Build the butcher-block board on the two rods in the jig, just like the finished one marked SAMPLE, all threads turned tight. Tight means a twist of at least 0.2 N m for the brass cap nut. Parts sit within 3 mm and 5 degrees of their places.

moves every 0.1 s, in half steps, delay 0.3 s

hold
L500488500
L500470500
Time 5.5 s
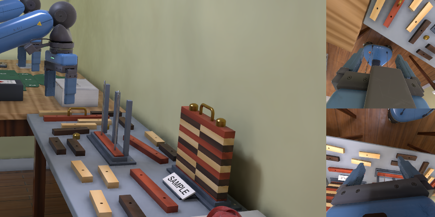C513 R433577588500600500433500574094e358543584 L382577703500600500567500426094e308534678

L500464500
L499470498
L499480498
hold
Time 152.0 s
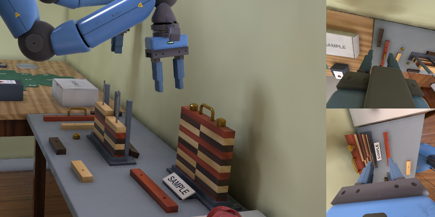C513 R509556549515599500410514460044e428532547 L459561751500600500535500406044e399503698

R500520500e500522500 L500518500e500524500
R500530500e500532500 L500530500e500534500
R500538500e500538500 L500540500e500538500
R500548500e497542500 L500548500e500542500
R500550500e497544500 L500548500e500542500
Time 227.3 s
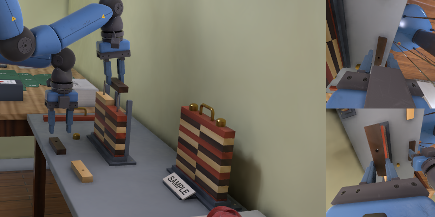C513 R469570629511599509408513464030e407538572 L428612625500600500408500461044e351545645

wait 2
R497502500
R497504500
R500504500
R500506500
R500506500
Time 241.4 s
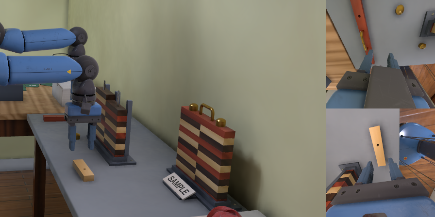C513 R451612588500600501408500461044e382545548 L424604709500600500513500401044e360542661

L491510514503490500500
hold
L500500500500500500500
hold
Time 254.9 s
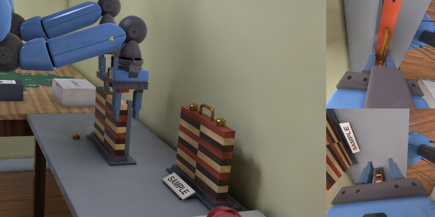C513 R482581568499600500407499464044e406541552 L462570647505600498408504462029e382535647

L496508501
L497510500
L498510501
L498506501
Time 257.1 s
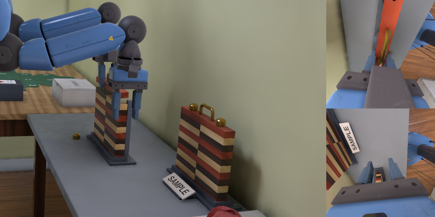C513 R482581568500600500407500464044e406541552 L462576647504600500408504462030e382536647

L500470500
L499470498
R496498498 L499480498
hold
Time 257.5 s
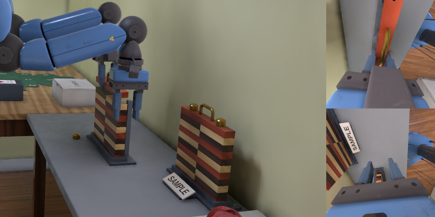C513 R482582568499600500407499464044e406541552 L462574647503600500408503462029e382536647

hold
hold
hold
hold
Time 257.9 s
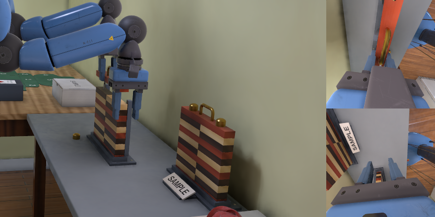C513 R482581568499600500407500464044e406541552 L461571647503600500408503462029e383535647

hold
hold
hold
L497498500
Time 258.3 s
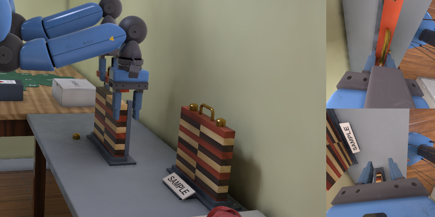C513 R482582568499600500407499464044e406541552 L462571647503600500408503462029e383535647

hold
hold
hold
L507498502
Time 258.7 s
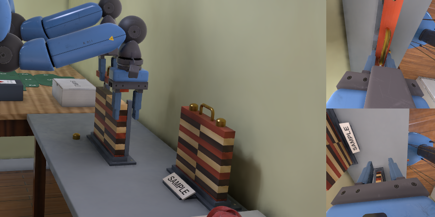C513 R482581568499600500407499464044e406541552 L461571647503600500408503462029e383535647

L514498504499502498500
L519496507
L524496509497500497500
L521496506
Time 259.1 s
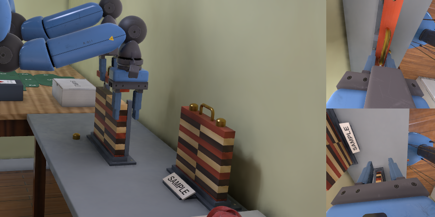C513 R482581568499600500407499464044e406541552 L462571647504600500408503462029e383535647

L511496504499500498500
hold
L500498500
hold
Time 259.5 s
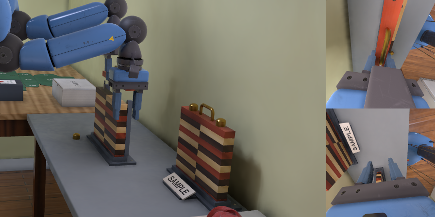C513 R482582568499600500407499464044e406541552 L467571649505600499407504462029e387533648

hold
hold
L493498498
L485498495497500500500
L478500493
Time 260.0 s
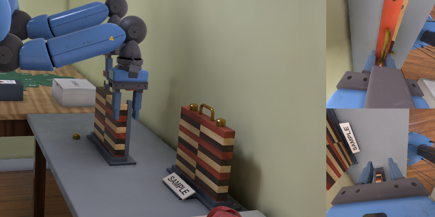C513 R482581568499600500407499464044e406541552 L467571649505600499408504462029e387533648

L478502493499500498500
L483502493
L488502495497502500500
L493502498
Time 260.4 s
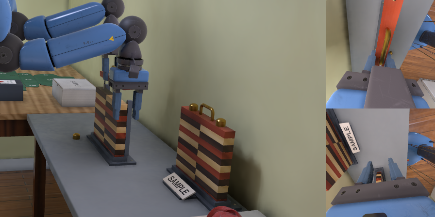C513 R482582568499600500407499464044e406541552 L463571647505600498408504462029e383535648

L499502498
L500502500
hold
hold
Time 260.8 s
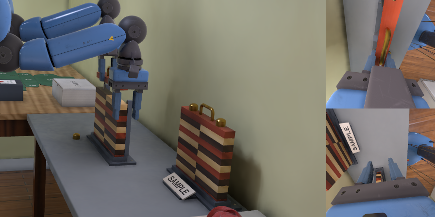C513 R482582568499600500407499464044e406541552 L462572647505600496407504463029e382536648

hold
L499498498502498499500
hold
L500502500
L500506500
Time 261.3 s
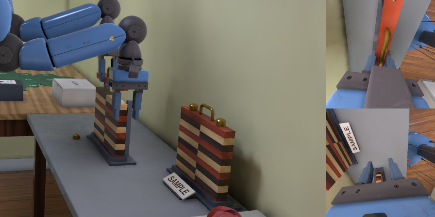C513 R482581568499600500407499464044e406541552 L462572647506600497407504463029e381536648

L500508500
L499506498
L497506500
L497506500
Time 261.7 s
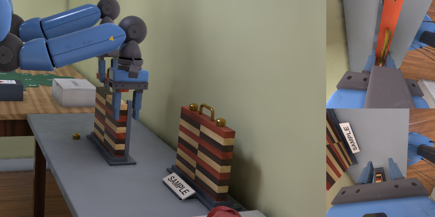C513 R482582568499600500407499464044e406541552 L462573647506600497408504462029e381536647

L497504500
L496502501
hold
hold
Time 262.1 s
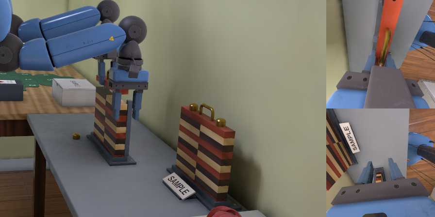C513 R482582568499600500407499464044e406541552 L461575647506600497408505462029e381536647

hold
L498502501
L498504501
L497508503
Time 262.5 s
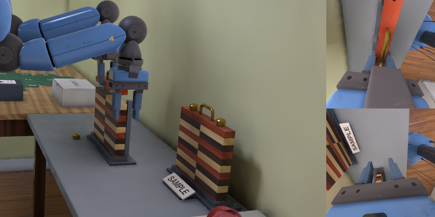C513 R482582567499600500407499464044e406541552 L461575647506600497407505462029e380536647

L497508503
L497510503
L498510501
L500510503
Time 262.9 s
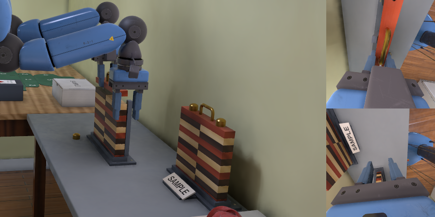C513 R482582567499600500407499464044e406541552 L461576647506600497407505462029e380537647

L501508502503500503500
L498508501
L500504500503500503500
hold
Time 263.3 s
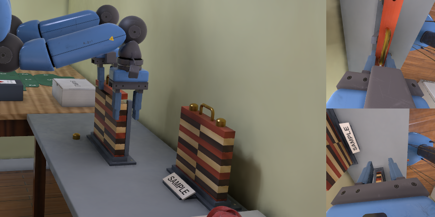C513 R482582568499600500407499464044e406541552 L461579647505600498407504462029e380537647

hold
L497500500
L499502498500500503500
L500506497
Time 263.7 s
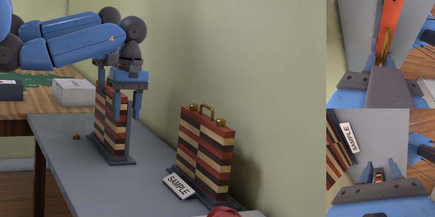C513 R482582568499600500407499464044e406541552 L462580647503600499407503462029e381536647

L502504499500498503500
hold
hold
hold
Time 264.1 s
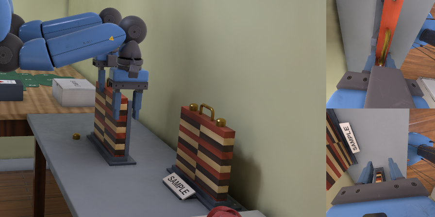C513 R482581568499600500407499464044e406541552 L462581647502600499407501462029e382536647

hold
L498500501503500500510
hold
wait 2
L499492498
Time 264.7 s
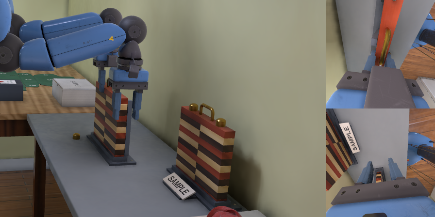C513 R482582568499600500407499464044e406541552 L462581647501600499407501462037e382536647

L502476499
L500466503500498500500
L496466511500494500500
L491474532498486501500
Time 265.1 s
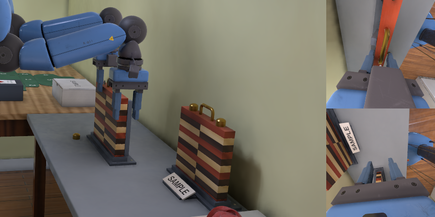C513 R482582568499600500407499464044e406541552 L461580647501600500407501462039e382536647

L485482559498472501500
L479490582500460503500
L477494598500454503500
L479504601500448503500
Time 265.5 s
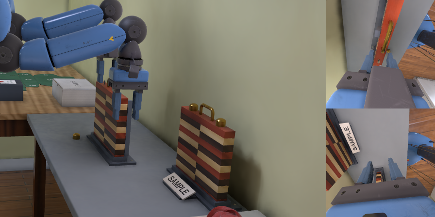C513 R482582567499600500407499464044e406541552 L460573654501600499413500451039e382536650

L484518594501442502500
L492536582503440500500
L499554568501438502500
L505566557500438500500
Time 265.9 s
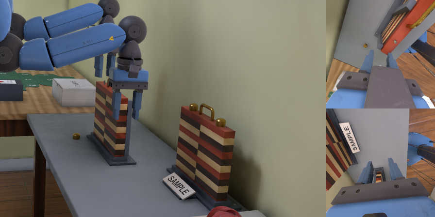C513 R482581568499600500407499464044e406541552 L455573673500600499434499425039e381536655

L511572549502438499500
L511576543503436500500
L509576540502438499500
L509570537502444499500
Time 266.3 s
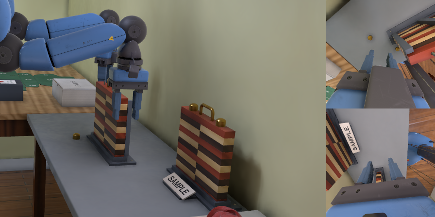C513 R482581568499600500407499464044e406541552 L455586687499600499476499403039e380535661

L508560530502450499500
L506544524502462499500
L503528516502476499500
L504514507502488499500
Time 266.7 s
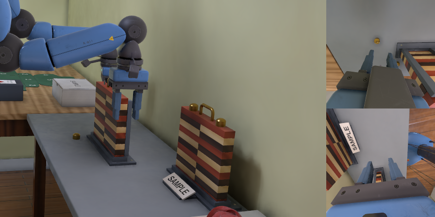C513 R482581568499600500407499464044e406541552 L457604697499600500526500403039e385532666

hold
hold
hold
hold
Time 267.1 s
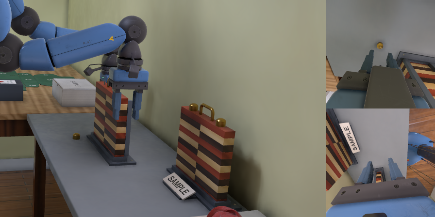C513 R482582568499600500407499464044e406541552 L458608699500600500537500407039e387530667

hold
R500504500 L498504501
R500516500e500516500 L498516501e498518501
R500528500e500532500 L500528500e499532498
R500528500e500534500 L499528498e499534498
R500518500e500520500 L502516499e500520500
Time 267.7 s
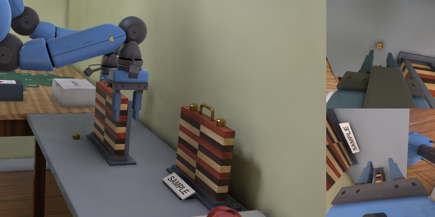C513 R482583568499600500407499464044e406543552 L458609699500600500537500407039e387532667

R500506500 L500506500
hold
hold
hold
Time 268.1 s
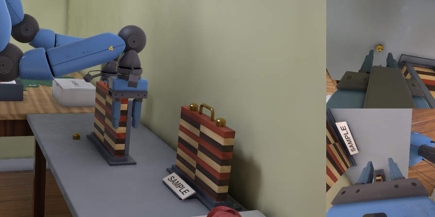C513 R482588568499600500407499464044e406548552 L458614699500600500537500407039e387537667

hold
L500510500500496500500
L500522500500490500500
L498532501500486500500
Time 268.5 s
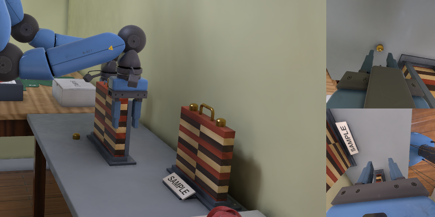C513 R482587568499600500407499464044e406547552 L458614699500600500537500407039e387536667

L500538503499486498500
L500542503499490498500
L500540500500494500500
L500528500
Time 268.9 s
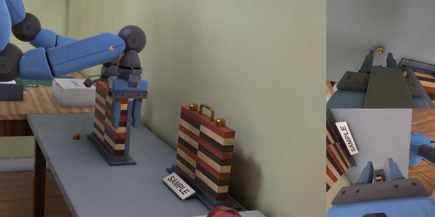C513 R482588568499600500407499464044e406547552 L458621699500600500545500411039e389535669

L500516500
L500506500
hold
hold
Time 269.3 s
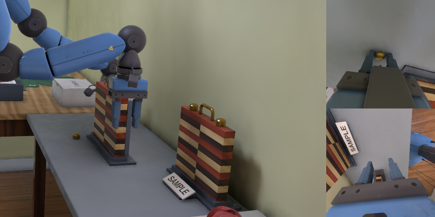C513 R482588568499600500407499464044e406547552 L458627700500600500548500412039e393531671

hold
hold
L500500500500500500460
hold
hold
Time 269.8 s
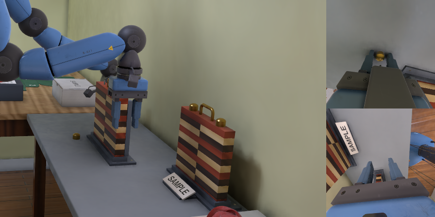C513 R482588568499600500407499464044e406547552 L458627700500600500548500412039e393531671

hold
hold
hold
hold
hold
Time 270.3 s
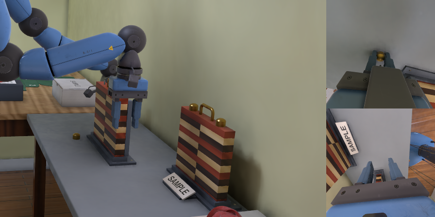C513 R482588568499600500407499464044e406547552 L458628700500600500548500412025e393531671

R500494500 L499494498e499498498
R500482500e500484500 L499482498e499486498
R499472498e497472500 L500472500e500472500
R497470500e497470500 L498470501e501468502
R497480500e497480500 L497478500e500478500
R500494500
L500500500
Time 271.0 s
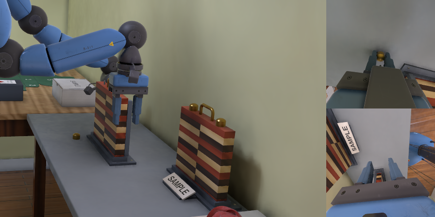C513 R482584568499600500407500464044e406544552 L458624699500600500548500412025e393528670

hold
hold
hold
L499482498
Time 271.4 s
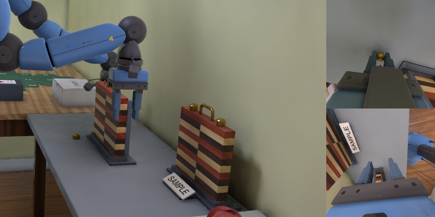C513 R482582568499600500407499464044e406541552 L458622700500600500548500412025e393525670

L500460494500496500500
L508440479500482500500
L517428461498466501500
L525424446498452501500
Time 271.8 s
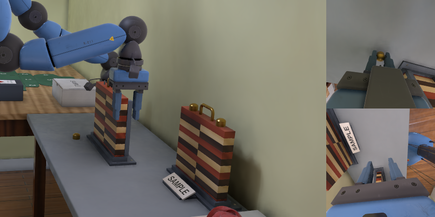C513 R482582568499600500407499464044e406541552 L458620700500600500548500412025e392526670

L531426438500444500500
L534428436500442500500
L535430437498442501500
L535430437498442501500
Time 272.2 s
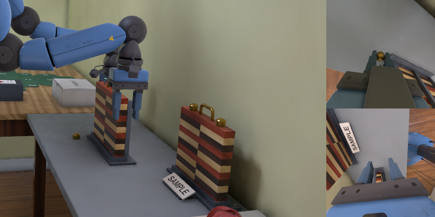C513 R482582568499600500407499464044e406541552 L462603690500600500571500430025e388531663

L532428437500442500500
L527430434500442500500
L521434430499442498500
L516438427499440498500
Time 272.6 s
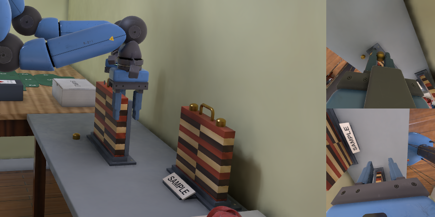C513 R482582568499600500407499464044e406541552 L469590678500600500593500462025e391529659

L509444423498438501500
L504452419498438501500
L502460415500438500500
L499468411500438500500
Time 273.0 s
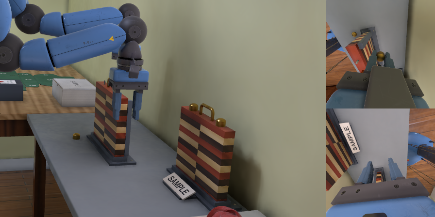C513 R482582568499600500407499464044e406541552 L475573661501600500599499513025e396527652

L496476410500438500500
L493488410500436500500
L490498413498436501500
L485508428498444501500
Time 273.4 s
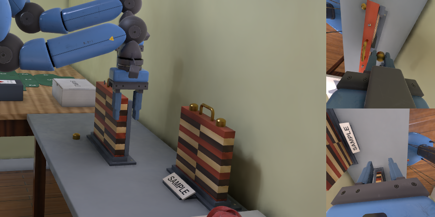C513 R482582568499600500407499464044e406541552 L475565641500600500582499557025e398526644

L481516448500456500500
L481518466499470498500
L487514482499480498500
L493506492
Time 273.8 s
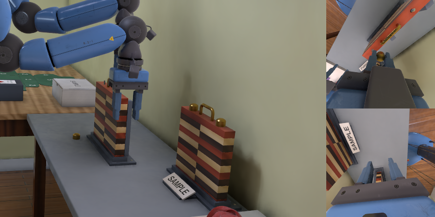C513 R482582568499600500407499464044e406541552 L474565625500600500553500585025e397525638

hold
hold
hold
hold
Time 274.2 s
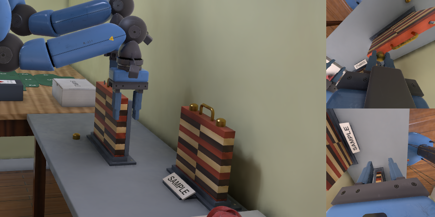C513 R482582568499600500407499464044e406541552 L471568620500600500539500592025e394527636

L500500500
L503502500
L504504499
L506506498
L506508498
L506508498
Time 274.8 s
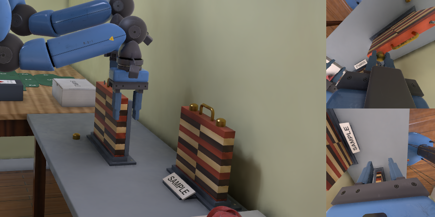C513 R482582568499600500407499464044e406541552 L471568620500600500539500592025e395527636

L503508497
L502508499
L500510500
L500510500
